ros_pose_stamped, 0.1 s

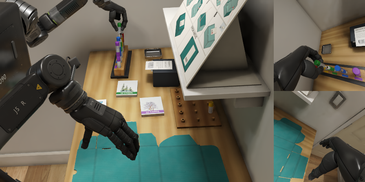R 406 -199 262, 0 0 -100, 100 0 0, 96, tips 15 -12 123, 21 106 124, 4 106 125, -13 107 122, -28 104 102. L 239 664 189, 0 0 -100, -75 -66 0, 7, tips 14 -38 123, 23 -61 124, 5 -59 124, -10 -43 56, -22 -41 51. Base. Camera 598 -794 807, -17 83 -54, 99 17 -5
right_pose: {position: {x: 0.4062, y: -0.1990, z: 0.2621}, orientation: {x: 0.707, y: 0.707, z: 0.002, w: 0.001}}
right_gripper: {position: 0.0960}
right_thumb: {thumb_x: 0.0149, thumb_y: -0.0121, thumb_z: 0.1231}
right_index: {index_x: 0.0211, index_y: 0.1057, index_z: 0.1242}
right_middle: {middle_x: 0.0039, middle_y: 0.1063, middle_z: 0.1253}
right_ring: {ring_x: -0.0125, ring_y: 0.1067, ring_z: 0.1216}
right_little: {little_x: -0.0281, little_y: 0.1044, little_z: 0.1022}
left_pose: {position: {x: 0.2387, y: 0.6639, z: 0.1890}, orientation: {x: 0.912, y: -0.410, z: 0.000, w: 0.001}}
left_gripper: {position: 0.0074}
left_thumb: {thumb_x: 0.0142, thumb_y: -0.0375, thumb_z: 0.1226}
left_index: {index_x: 0.0234, index_y: -0.0606, index_z: 0.1243}
left_middle: {middle_x: 0.0049, middle_y: -0.0592, middle_z: 0.1242}
left_ring: {ring_x: -0.0098, ring_y: -0.0431, ring_z: 0.0562}
left_little: {little_x: -0.0216, little_y: -0.0414, little_z: 0.0512}
base: {forward: 0.0000, left: 0.0000, turn_left: 0.000}

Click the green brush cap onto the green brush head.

right_pose: {position: {x: 0.4064, y: -0.1993, z: 0.2619}, orientation: {x: 0.707, y: 0.707, z: 0.002, w: 0.001}}
left_pose: {position: {x: 0.2402, y: 0.6630, z: 0.1889}, orientation: {x: 0.912, y: -0.410, z: 0.001, w: 0.000}}
left_gripper: {position: 0.0000}
left_thumb: {thumb_x: 0.0155, thumb_y: -0.0597, thumb_z: 0.1126}
left_index: {index_x: 0.0209, index_y: -0.0464, index_z: 0.1191}
left_middle: {middle_x: 0.0055, middle_y: -0.0459, middle_z: 0.1179}
left_ring: {ring_x: -0.0100, ring_y: -0.0426, ring_z: 0.0557}
left_little: {little_x: -0.0210, little_y: -0.0406, little_z: 0.0518}
base: {forward: 0.0000, left: 0.0001, turn_left: 0.000}
